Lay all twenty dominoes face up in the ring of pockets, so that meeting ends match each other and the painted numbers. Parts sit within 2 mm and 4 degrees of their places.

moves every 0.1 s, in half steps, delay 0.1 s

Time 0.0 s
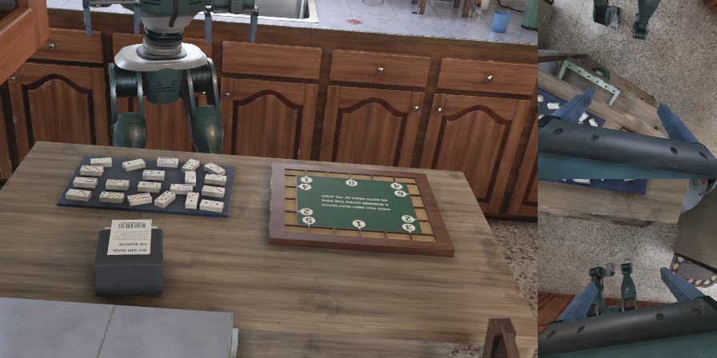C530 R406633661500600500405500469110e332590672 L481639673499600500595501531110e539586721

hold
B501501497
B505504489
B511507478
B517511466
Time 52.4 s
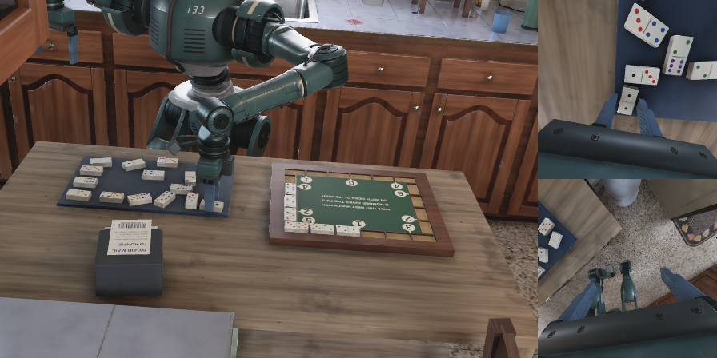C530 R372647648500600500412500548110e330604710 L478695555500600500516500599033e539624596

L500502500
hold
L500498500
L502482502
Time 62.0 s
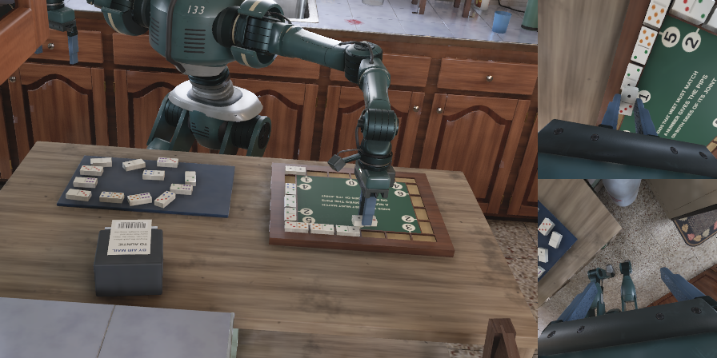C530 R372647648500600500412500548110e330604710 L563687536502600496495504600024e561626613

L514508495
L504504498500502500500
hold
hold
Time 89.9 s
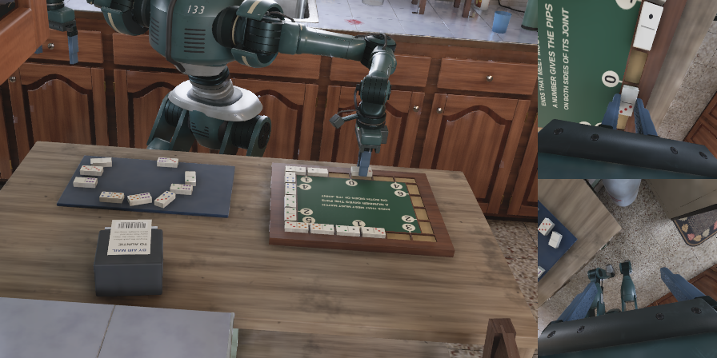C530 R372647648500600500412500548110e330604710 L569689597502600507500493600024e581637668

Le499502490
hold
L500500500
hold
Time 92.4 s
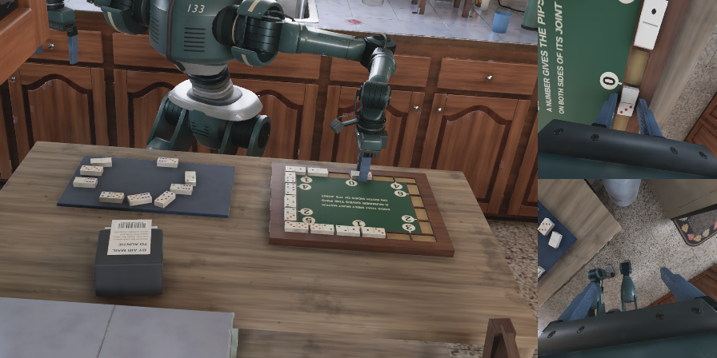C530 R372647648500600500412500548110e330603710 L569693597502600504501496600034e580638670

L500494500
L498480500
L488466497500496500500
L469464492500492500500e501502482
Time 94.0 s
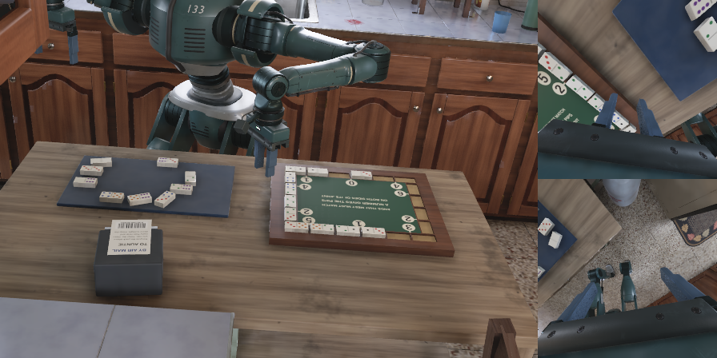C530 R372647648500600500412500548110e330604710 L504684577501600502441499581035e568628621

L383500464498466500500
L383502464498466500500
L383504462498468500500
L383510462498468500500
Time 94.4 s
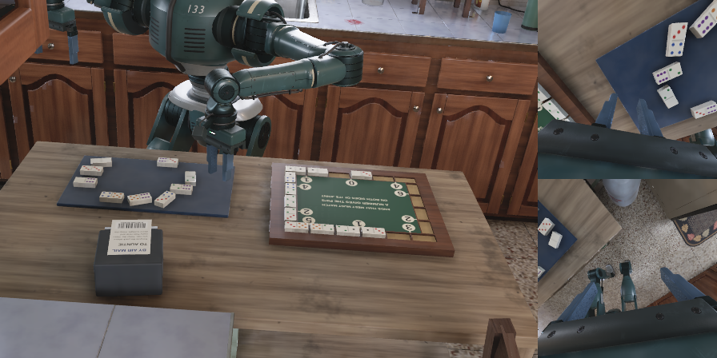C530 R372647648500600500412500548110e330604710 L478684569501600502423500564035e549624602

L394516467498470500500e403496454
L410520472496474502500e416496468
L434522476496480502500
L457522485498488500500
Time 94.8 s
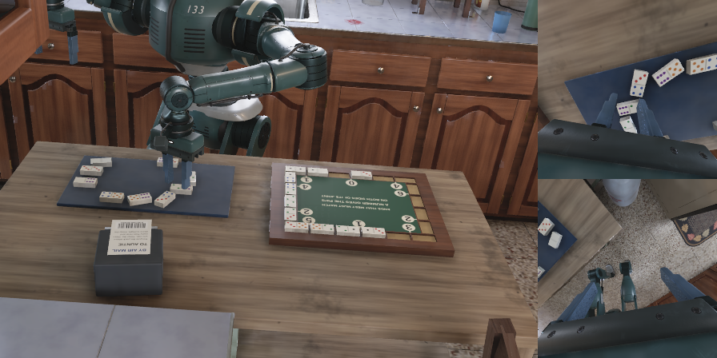C530 R372647648500600500412500548110e330604710 L456688562500600500411500546035e527623591

L477516491500494500500
L492508497
L498504498
hold
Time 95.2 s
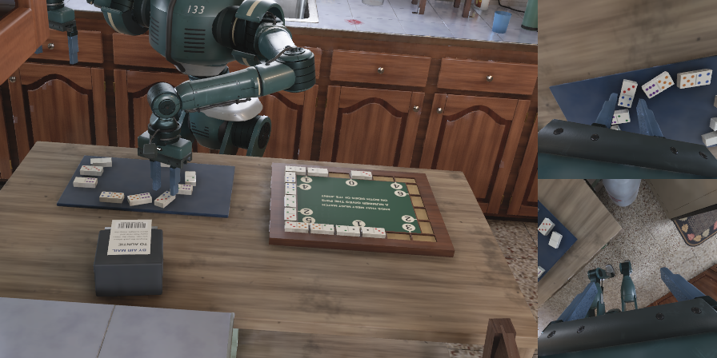C530 R372647648500600500412500548110e330604710 L452691561500600500410500543035e520624589

L500500500
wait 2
L502506498
L502514498
L502518498
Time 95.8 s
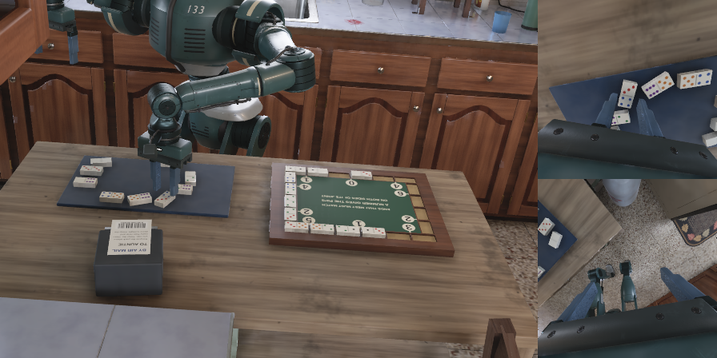C530 R372647648500600500412500548110e330604710 L452692560500600500410500543035e521625589

L500516498
L500512500
L500508500500500500480
L500504500
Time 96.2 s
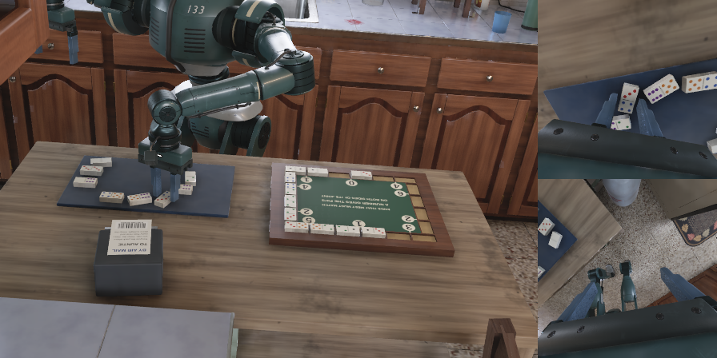C530 R372647648500600500412500548110e330604710 L452695560500600500410500543035e520626589

hold
hold
L500498500
L502482502
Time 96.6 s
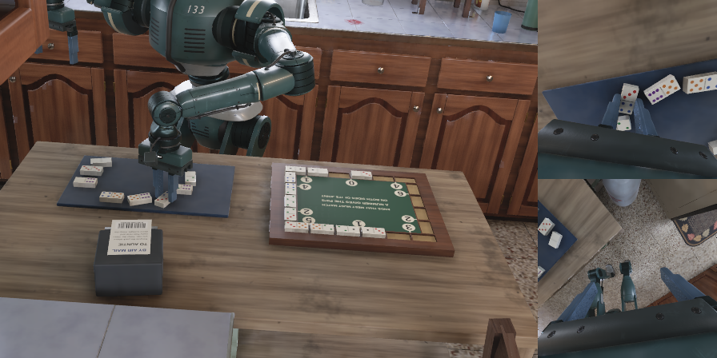C530 R372647648500600500412500548110e330604710 L452695560500600500410500543024e520626589

L506464502
L522456507500506500500
L545460513500512500500
L572470521500518502500
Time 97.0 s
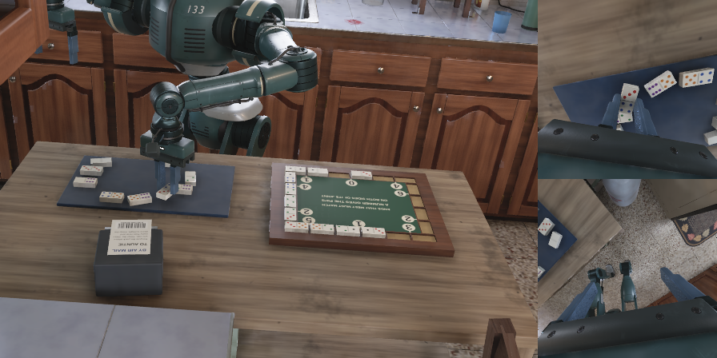C530 R372647648500600500412500548110e330604710 L455688561500600500411500546024e526623591

L592478526502524502500
L608488531502528500500
L618494532502530500500
L619500534502530500500
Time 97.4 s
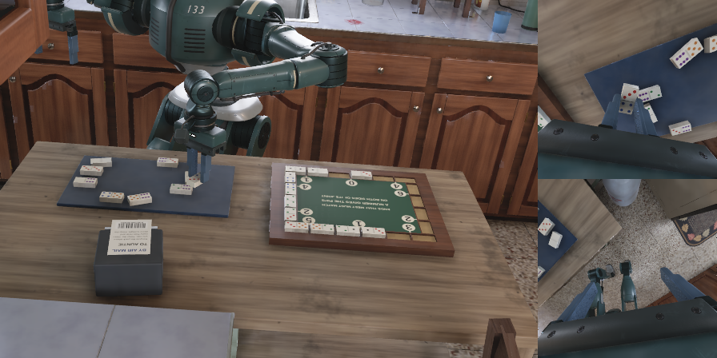C530 R372647648500600500412500548110e330604710 L473684566499600500419499559024e542623598

L619502534502530500500
L619502534502530500500
L619500534502530502500
L618500532502530502500
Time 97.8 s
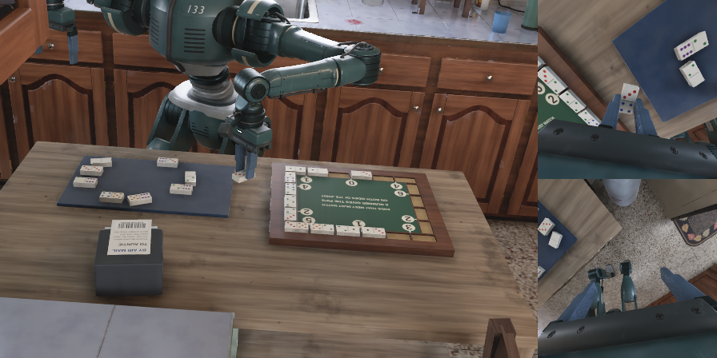C530 R372647648500600500412500548110e330604710 L502684574499600501437498577024e567628620

L616500532502530500500
L619502534502530500500e545526597
L618502532502530502500e536528596
L618502532502532502500e528524592
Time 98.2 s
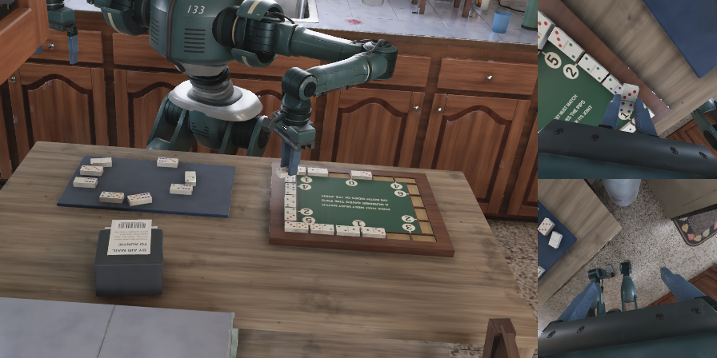C530 R372647648500600500412500548110e330604710 L525684581498600503453497588024e575631636

L618502532500532500500e520520589
L618502532500530500500e514518583
L618504532500530502500e507512570
L614506530502532502500e504508560
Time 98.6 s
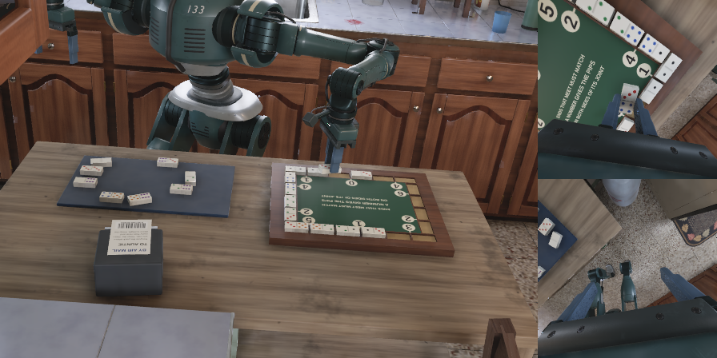C530 R372647648500600500412500548110e330604710 L551684588498600503474496596024e580636656

L612510531500530500500e501502552
L598514526500526500500e500500536
L580516521500522500500e500500524
L553516513500514500500e499504514
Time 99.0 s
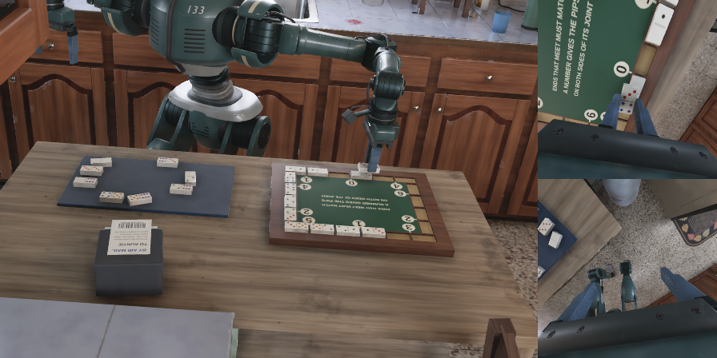C530 R372647648500600500412500548110e330604710 L575686595497600505495495600024e581638667

L533514508500508500500
L514508503
hold
hold
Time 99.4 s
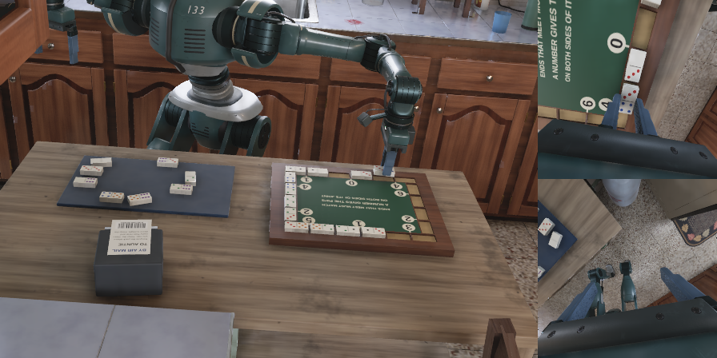C530 R372647648500600500412500548110e330604710 L583689597497600505502495600024e580638669

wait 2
L500508500
L500514500
L502516502
L502514502
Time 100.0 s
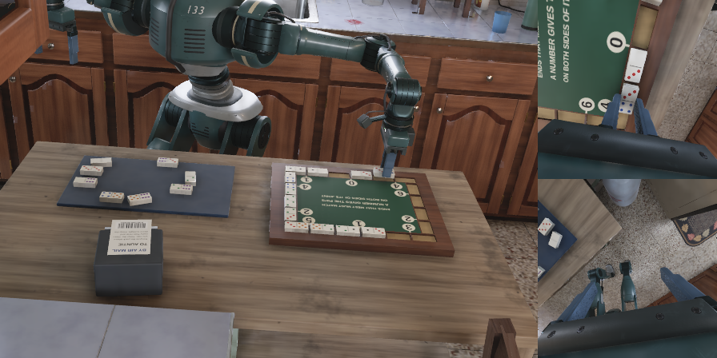C530 R372647648500600500412500548110e330604710 L583690597498600505502495600024e580638669

L502508498
L502506496500500498500
L500506498496500496500
L498506500494500494500
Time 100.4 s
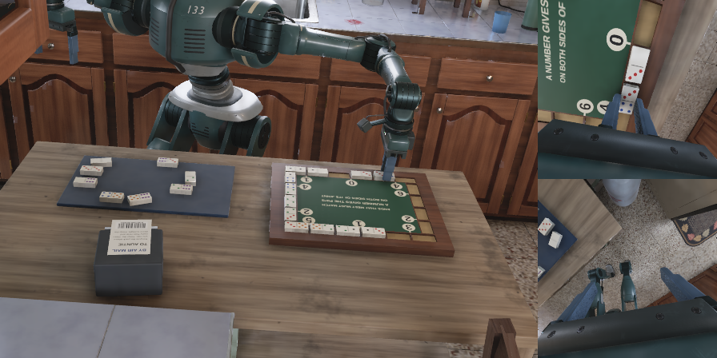C530 R372647648500600500412500548110e330604710 L584692597499600505502495600024e580638670

L498504500494500496500
L498504500498500498500
hold
hold
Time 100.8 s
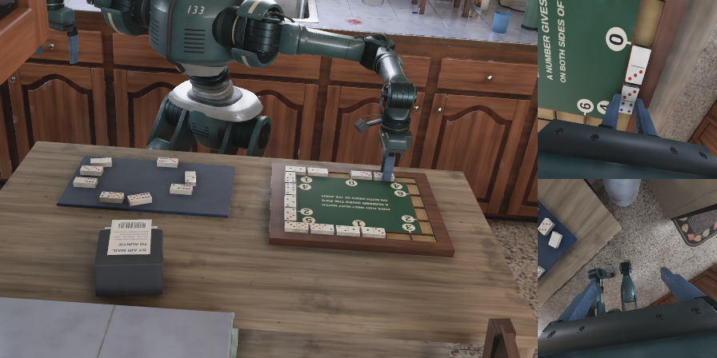C530 R372647648500600500412500548110e330604710 L584693597502600501502499600024e580638672

L498502500500500502511
hold
hold
hold
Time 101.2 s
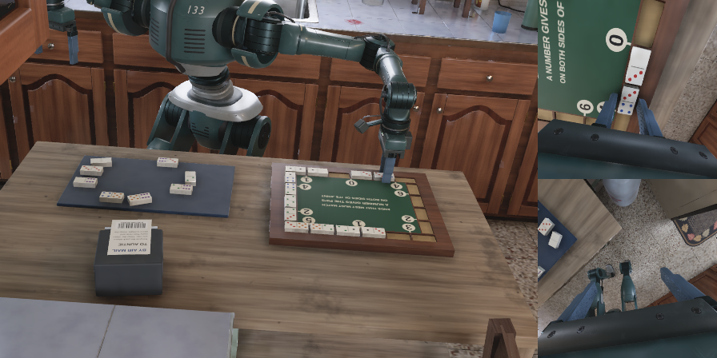C530 R372647648500600500412500548110e330604710 L584693597501600501502499600035e580638672

L500492500
L498478500
L484468497502500498500e500500496
L463466490
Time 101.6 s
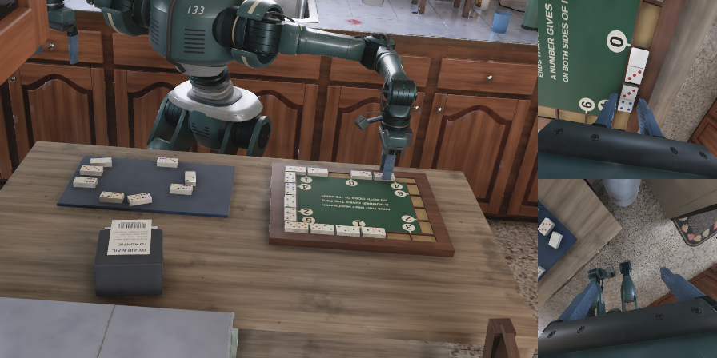C530 R372647648500600500412500548110e330604710 L582689597501600502502498600035e580638671

L437472484500502500500
L408478480
L388484473e501500450
L376492470
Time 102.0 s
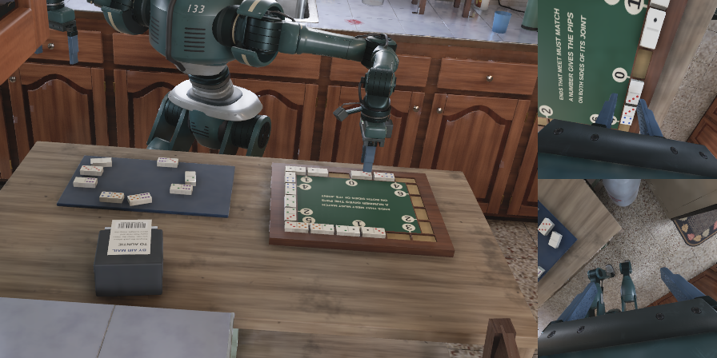C530 R372647648500600500412500548110e330604710 L567684593502600502503498600035e581637667

L370496471
L368498471
L366500471
L368500469
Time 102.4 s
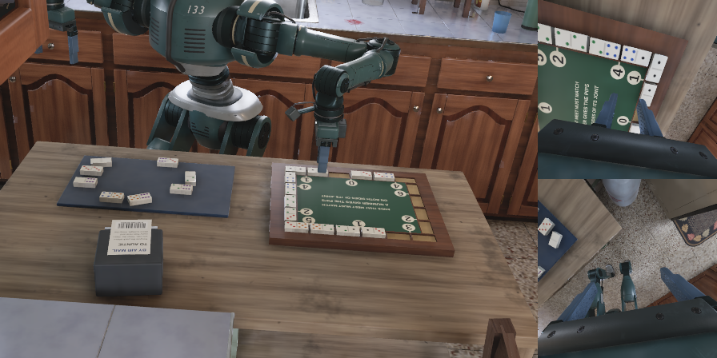C530 R372647648500600500412500548110e330604710 L538684586501600502503498600035e580635651

L368500469
L367498467
L367498467498500500500
L368500469e421474395
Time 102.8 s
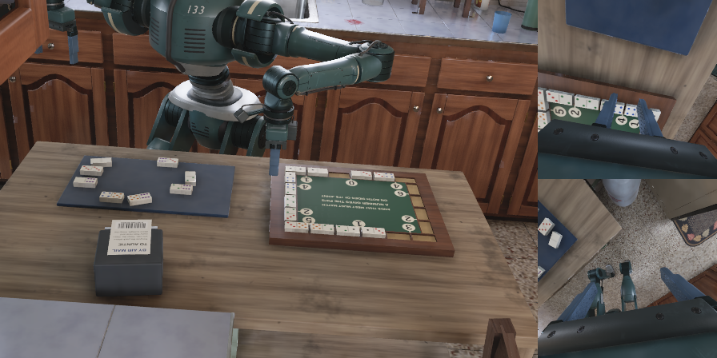C530 R372647648500600500412500548110e330604710 L509684579501600502503498600035e571629627

L367498467e411472400
L369498467e400476408
L368500469e392482419
L367498467e385486429
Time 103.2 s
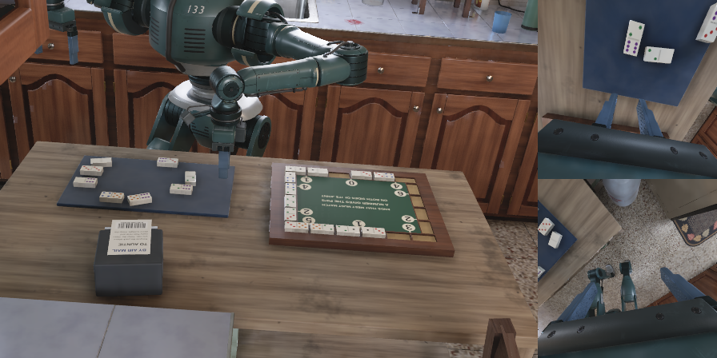C530 R372647648500600500412500548110e330604710 L477684571501600501503499600035e545623600

L365498467498502502500e382490442
L367502467e379496454
L367506467e371500464
L369510467e368502477
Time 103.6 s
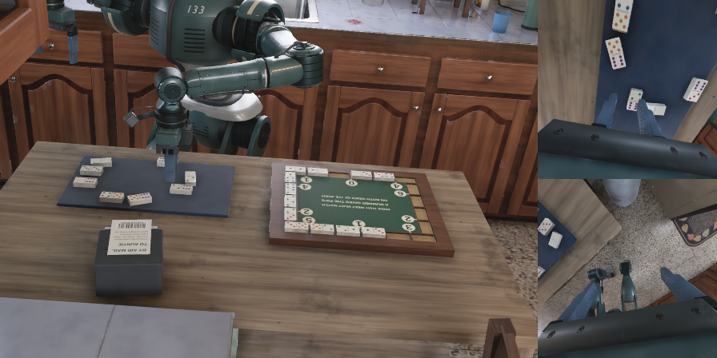C530 R372647648500600500412500548110e330604710 L451684565501600501503499600035e525622591

L382514470
L402518472
L426522479
L453522485
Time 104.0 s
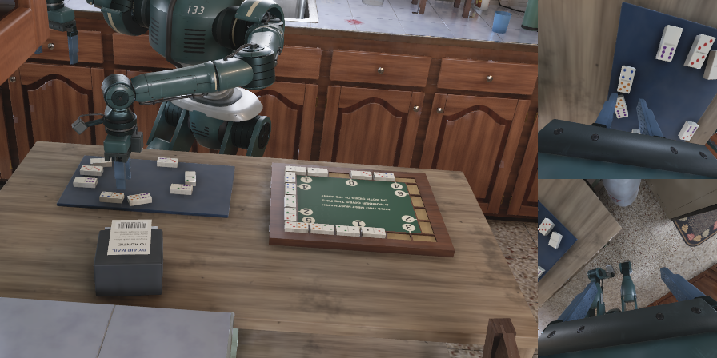C530 R372647648500600500412500548110e330604710 L427688560501600501504499600035e498623588

L475514490
L492508495498500502500
hold
hold
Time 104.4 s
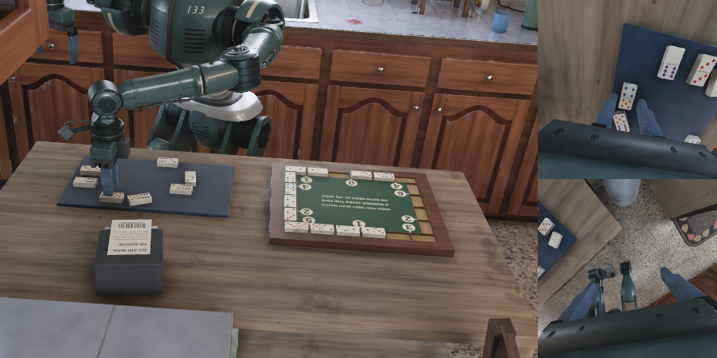C530 R372647648500600500412500548110e330604710 L422691558500600501504499600035e490626588

hold
hold
L502508500
L504516502498500498500
L502520502
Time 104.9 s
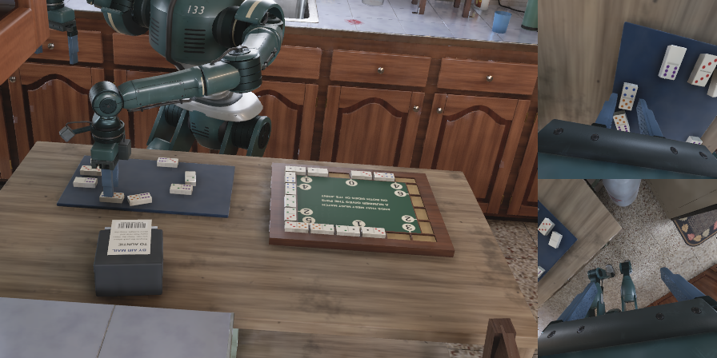C530 R372647648500600500412500548110e330604710 L422692558500600500504500600035e491626588

L500518500
L500514500
L500510500500500500480
hold
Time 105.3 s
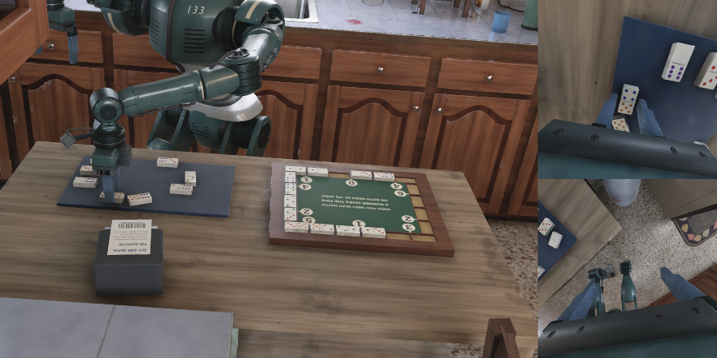C530 R372647648500600500412500548110e330604710 L422695559501600500504500600035e490628588

hold
hold
L500496500
L502480500
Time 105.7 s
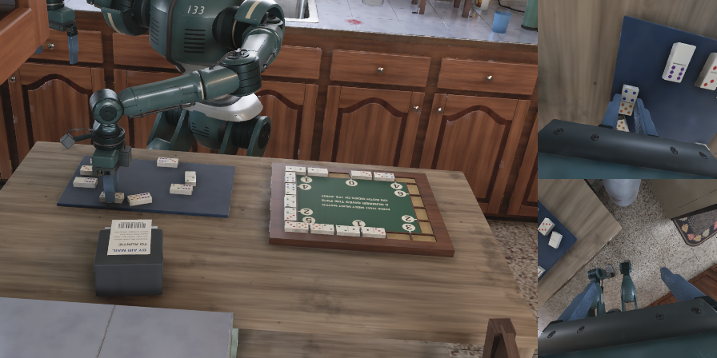C530 R372647648500600500412500548110e330604710 L422696559501600500504500600024e490628588

L508462501
L526454506
L549458513
L579468517502500502500
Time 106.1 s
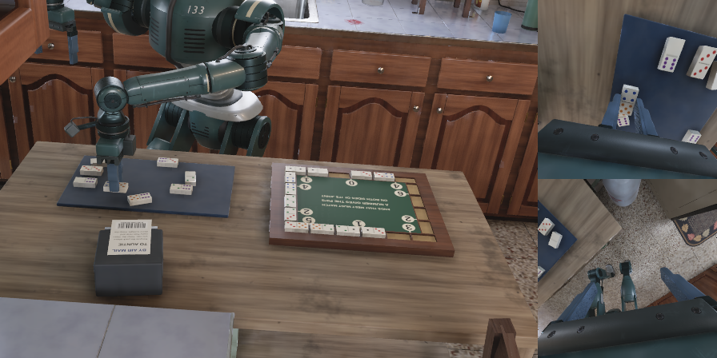C530 R372647648500600500412500548110e330604710 L426688559501600499504501600024e494625588

L604480523
L620490528
L630494529
L634498529504500500500
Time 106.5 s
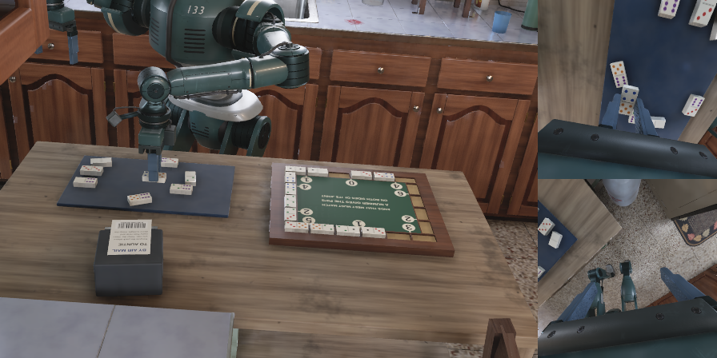C530 R372647648500600500412500548110e330604710 L449684564499600499504501600024e517622589

L634502529
L634502529e616506558
L632502529e613508571
L632502531502500500500e606516581
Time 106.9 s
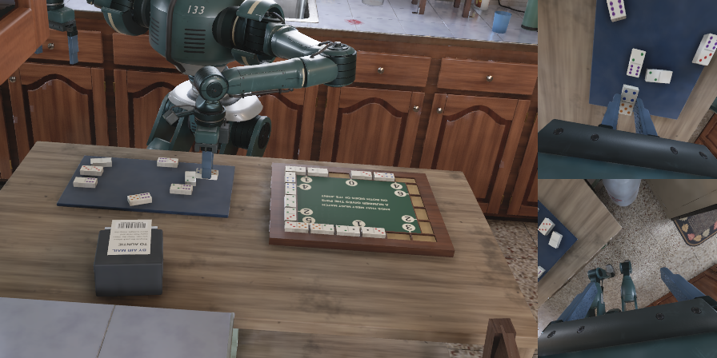C530 R372647648500600500412500548110e330604710 L478683571499600501504500600024e544623599

L632502529504500500500
L632502529
L632500529502500500500
L632500529
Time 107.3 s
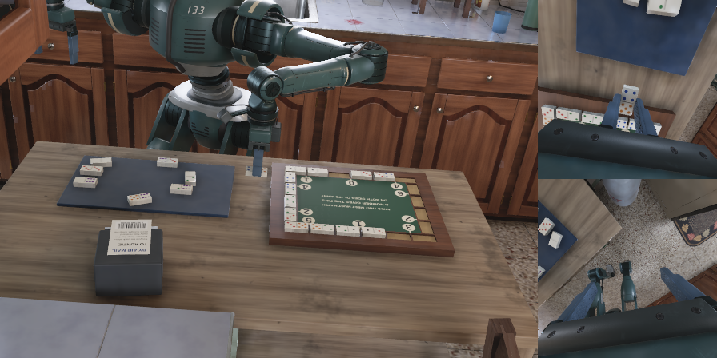C530 R372647648500600500412500548110e330604710 L507683577499600502503498600024e566628618

L630502527502500500500
L632502527
L632500527e529526598
L632502527502500500500e520526591
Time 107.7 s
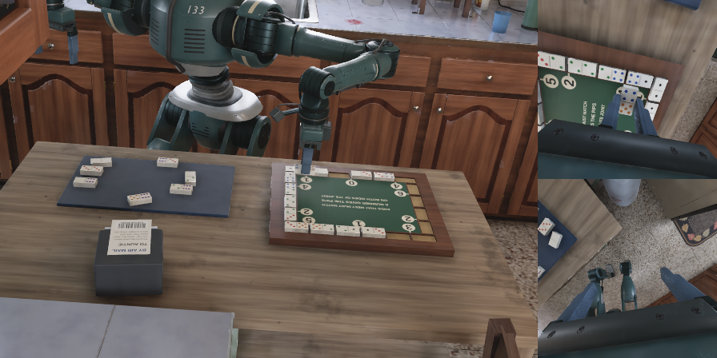C530 R372647648500600500412500548110e330604710 L535683583499600503503497600024e577633642

L632502527e511520577
L632504527
L630504527500500500500
L628506526e501506544
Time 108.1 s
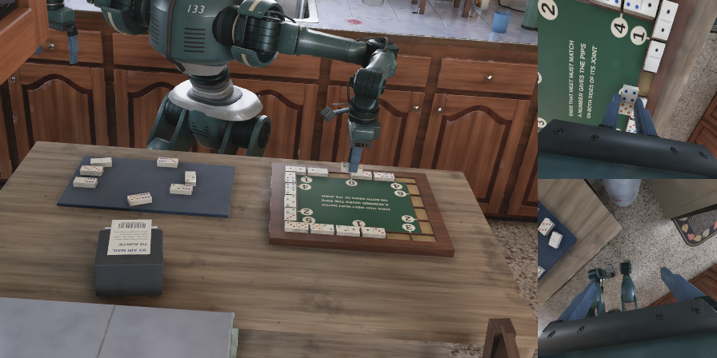C530 R372647648500600500412500548110e330604710 L568684591498600504503496600024e581637663

L626510524e500504530
L610514521502500500500e499502520
L589516518
L561516510
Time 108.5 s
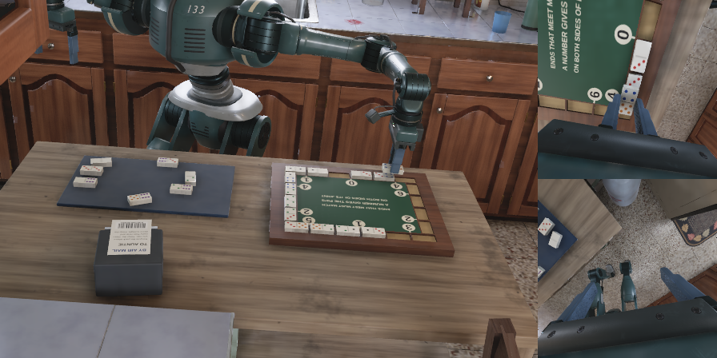C530 R372647648500600500412500548110e330604710 L590686595497600505503495600024e580638667

L536514506
L514510501
L504504500
hold
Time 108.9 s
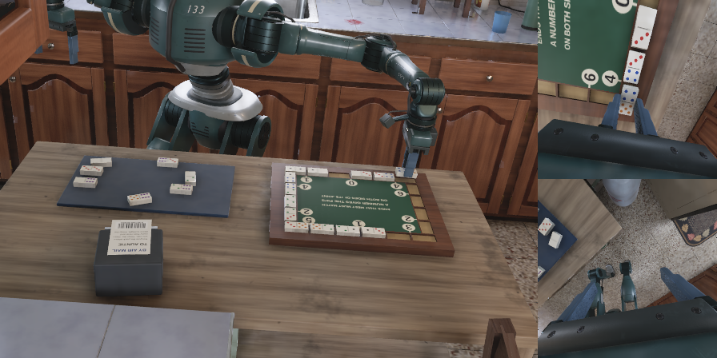C530 R372647648500600500412500548110e330604710 L597689597498600505503495600024e580637668

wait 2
L500506500500498500500
L502514500
L502516502500498498500
L500514500
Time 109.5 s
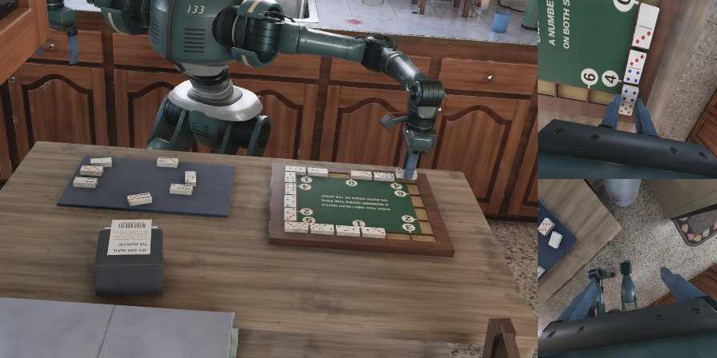C530 R372647648500600500412500548110e330604710 L597690597498600505502495600024e580637668

L500510498
L502506498
L502506500496500498500
L500506500494500494500
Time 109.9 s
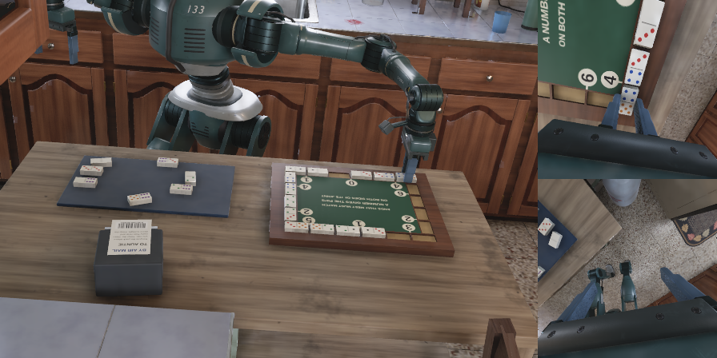C530 R372647648500600500412500548110e330604710 L597692597499600505502495600024e580638668

L498504500496500494500
L498504500498500498500
hold
L500502500
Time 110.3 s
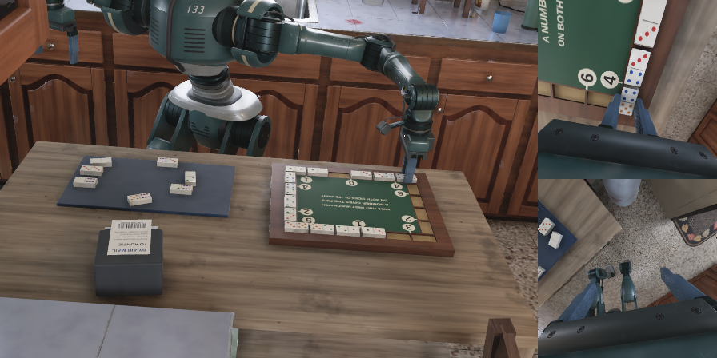C530 R372647648500600500412500548110e330604710 L597693597502600501502499600024e580638670

L500502500502500502511
hold
L500502500500500500500
hold
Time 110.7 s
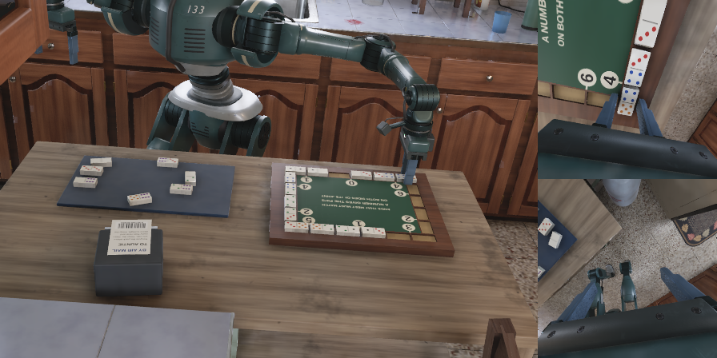C530 R372647648500600500412500548110e330604710 L597693597502600502502498600035e580638670

L500498500
L498484500e500502500
L492470499e500502500
L476464496500498500500e500498500
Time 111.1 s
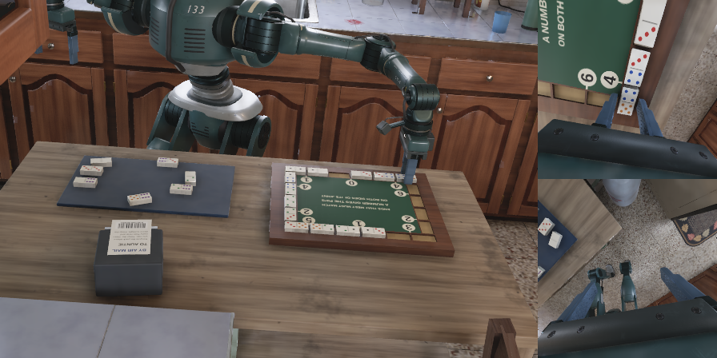C530 R372647648500600500412500548110e330604710 L597692597502600501502499600035e580638670

L453466489500496500500e501494492
L423472481500494500500e501498486
L396482477500492500500e501500478
L380490472500490500500e500500466
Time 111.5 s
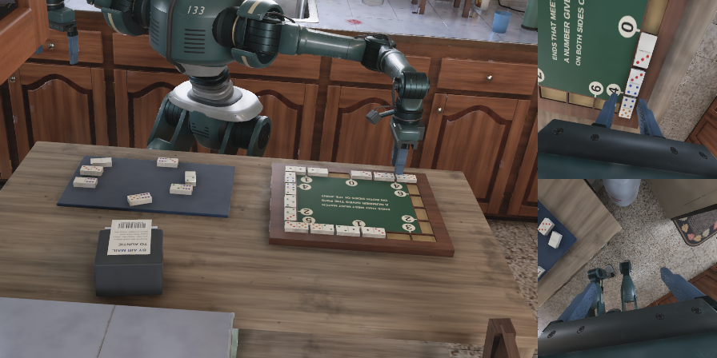C530 R372648648500600500412500548110e330604710 L587685594502600501499499600035e580638669

L372494470500490500500e499498450
L370498469500490502500e498492440
L368498469500490502500e495488430
L370500471500490502500e489484419
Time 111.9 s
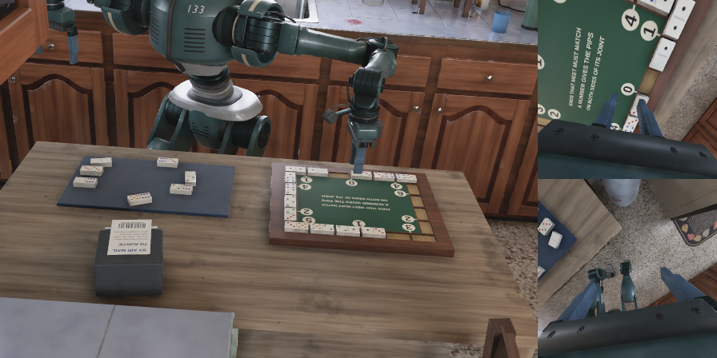C530 R372648648500600500412500548110e330604710 L559683587502600501492499600035e580637659

L370500471500490500500e482480409
L368500469500488500500e473478402
L370498469500488502500e463476396
L367498467498490502500
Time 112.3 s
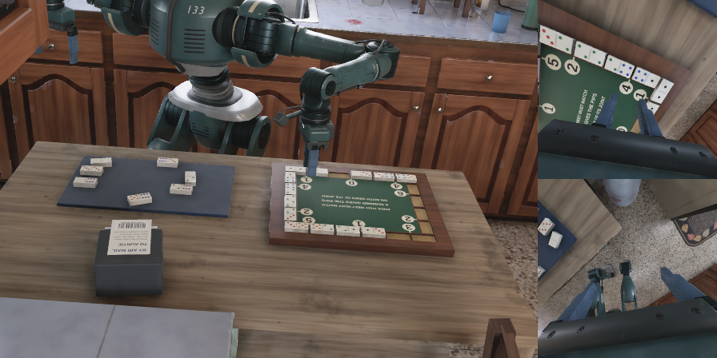C530 R372647648500600500412500548110e330604710 L531684581502600501484499599035e577633639

L372500468498490500500
L372498468500488502500
L369498467500488502500
L367498467498490500500
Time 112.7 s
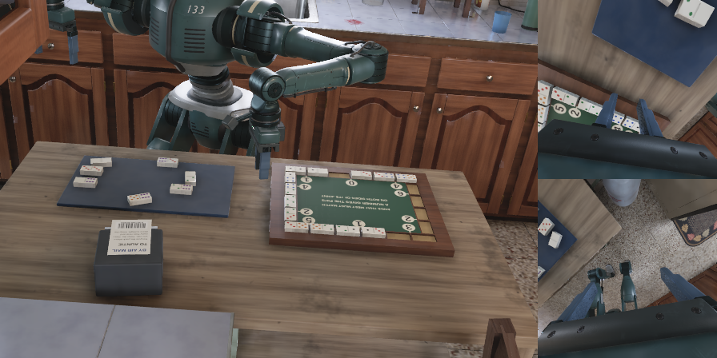C530 R372647648500600500412500548110e330604710 L502684574501600501476499597035e564627616

L368500469498490500500e398474419
L368500469498490502500
L371502466498490502500
L371508466498490502500
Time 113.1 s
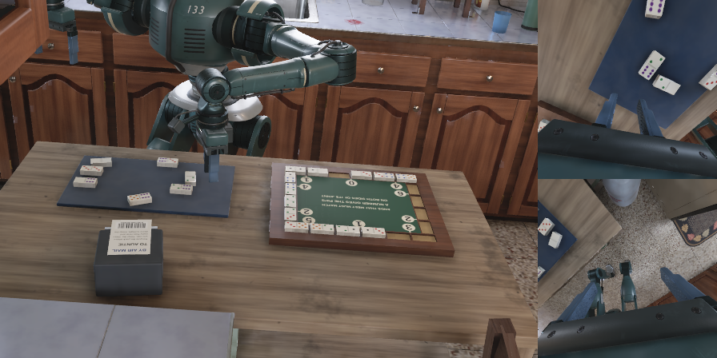C530 R372647648500600500412500548110e330604710 L473684567501600500469500595035e541622598

L373514466498490500500
L390518471498492500500
L412522478498494502500
L441522484500496502500
